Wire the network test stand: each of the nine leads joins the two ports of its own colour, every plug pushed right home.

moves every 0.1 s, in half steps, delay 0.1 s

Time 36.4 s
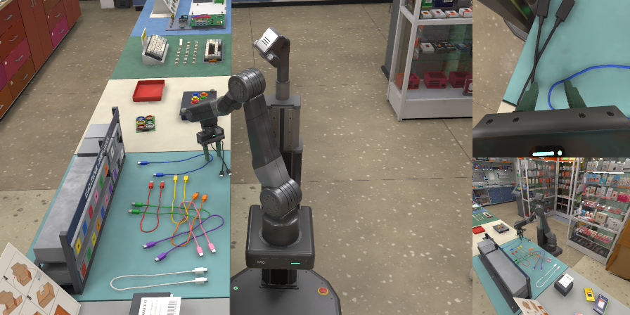C533 R466805718506599491416500445046e505694658

R499412497500502500500
R502418469500510500500
R506440437500522500500
R510470409500530500500
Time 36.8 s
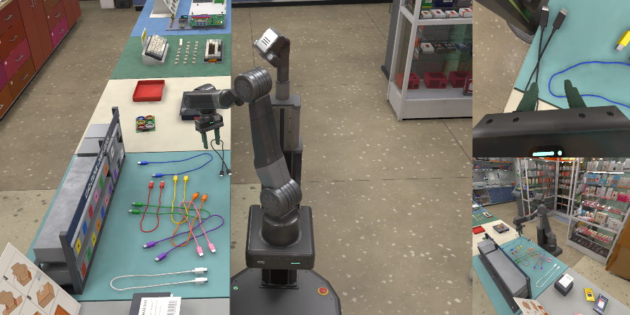C533 R466789715505599491414500450046e513690649

R513492395500536500500
R513504389500540500500
R513508389500540500500
R513510389498540499500
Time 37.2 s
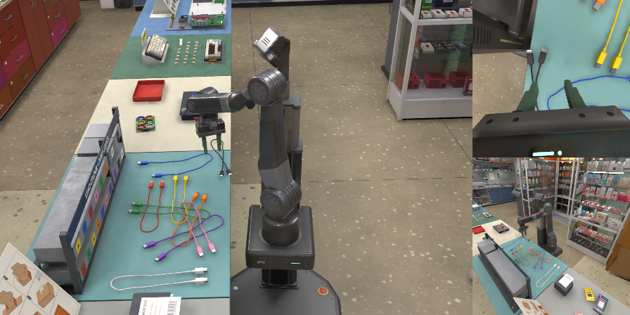C533 R468787693503600491403500474046e525687636

R513508389497540501500
R511508388499540502500
R511508388500538500500
R511508388498538499500
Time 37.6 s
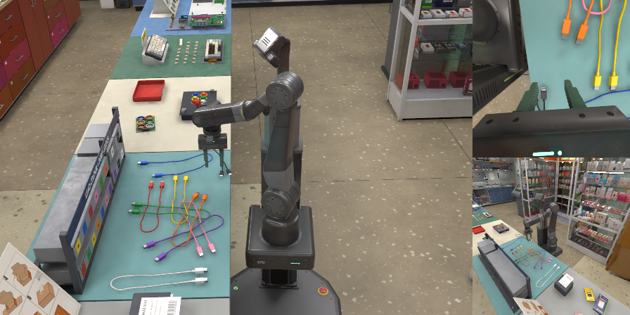C533 R470789669500600490400500503046e540687628

R513508389497540501500
R513510389499540502500
R510508390500538500500
R509508394498538499500
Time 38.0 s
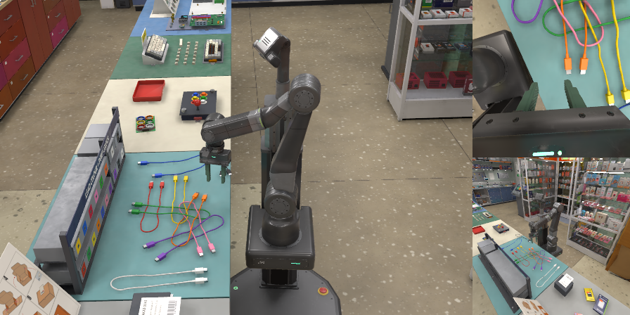C533 R473791646497600491405499532046e555689631

R508508396497538501500
R508508397497536501500
R509508400498534499500
R508508402498534499500
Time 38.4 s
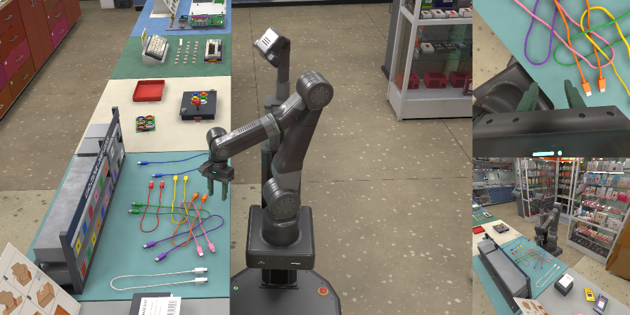C533 R475793625494600492417499556046e558690642

R508510410498532499500
R505516432497524501500
R501518456498514499500
R501512477498506499500
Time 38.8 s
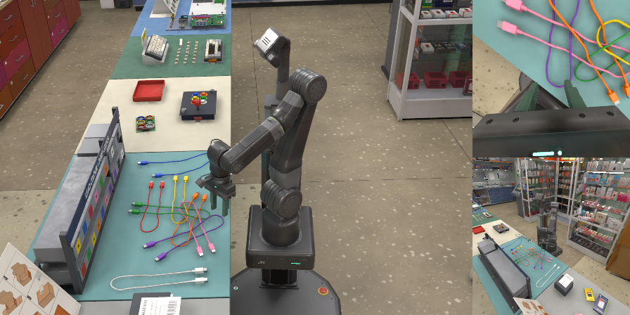C533 R476796608492599493430499571046e552690646

hold
hold
hold
hold
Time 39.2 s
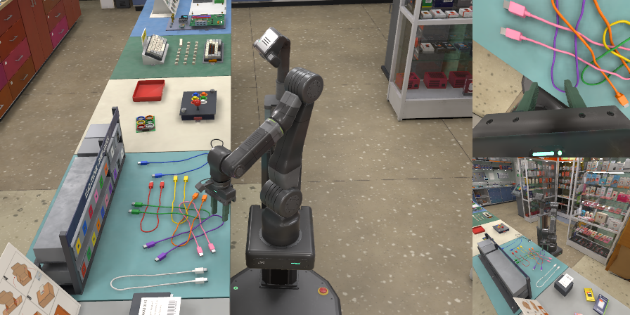C533 R476797607493599493431500573046e551689645

R498500499
hold
hold
hold
R500514500500500500476
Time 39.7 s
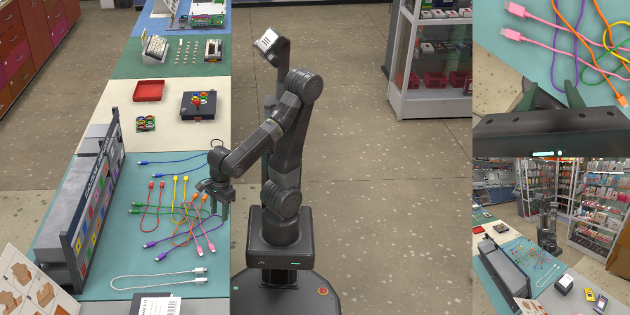C533 R476797607493599493431500572046e551689645

R500528500500498500500
R500536500
R500538500
R500538500
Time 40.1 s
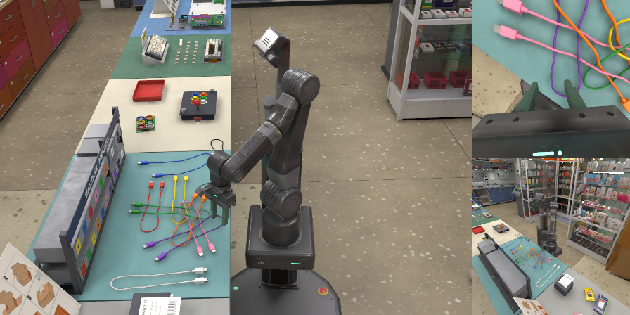C533 R476804607493599493430500572027e546688641

R500532500
R500518500
R502506501
hold
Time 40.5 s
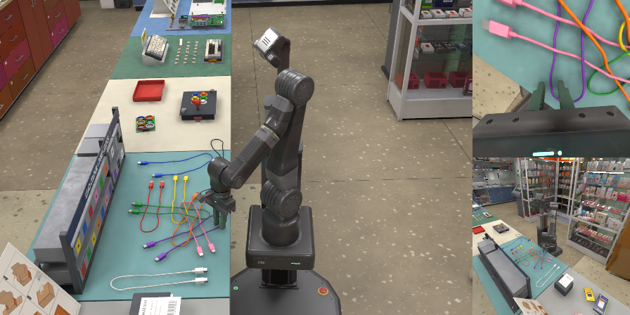C533 R476808607493599493430500572022e543688639

hold
R500500500500500500478
hold
hold
hold
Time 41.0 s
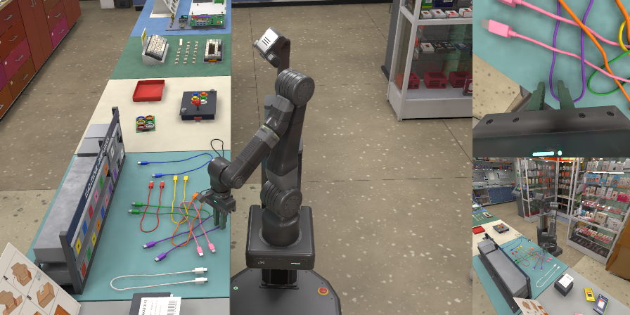C533 R476808607493599493430500572010e543688639

hold
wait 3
R496490501502496501500
R489480503502492501500
R484468505500490500500
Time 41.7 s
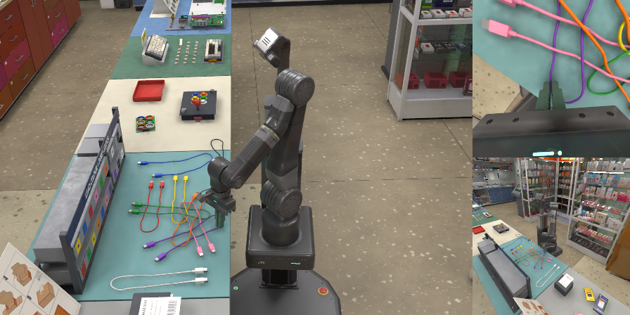C533 R475807607493599493429500570003e543688639

R477460507500488500500
R471448512500484500500
R465438512500480500500
R461426511499478502500
